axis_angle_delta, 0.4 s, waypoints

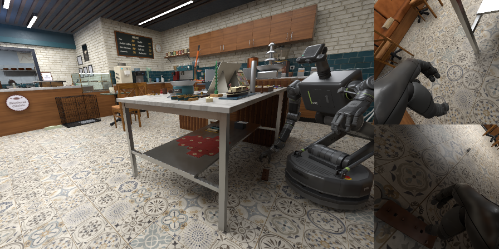R 273 -335 135, -1 1 -100, 75 -66 -1, 45, tips 15 16 126, 25 76 127, 7 76 127, -10 40 64, -21 41 57. L 481 331 682, 0 1 -100, -100 0 0, 56, tips 15 -11 124, 24 -82 125, 7 -82 125, -10 -40 66, -21 -39 59. Base. Camera 1341 816 934, -25 -93 -27, -96 27 -4

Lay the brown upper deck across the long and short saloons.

right position: -0.5 1.2 -7.3; rotation: 0.12 0.09 -0.99 4.0; gripper: 7.3; thumb: 0.0 -1.3 -0.1; index: -0.2 1.5 -0.2; middle: -0.1 1.5 -0.2; ring: 0.0 0.0 0.2; little: 0.0 -0.1 0.2
left position: 0.0 0.1 -0.1; rotation: 0.70 0.58 -0.41 0.2; gripper: 5.6; thumb: 0.0 0.0 0.0; index: 0.0 0.1 0.0; middle: 0.0 0.0 0.0; ring: 0.0 0.0 0.0; little: 0.0 0.0 0.1
base: 0.0 0.1 0.0
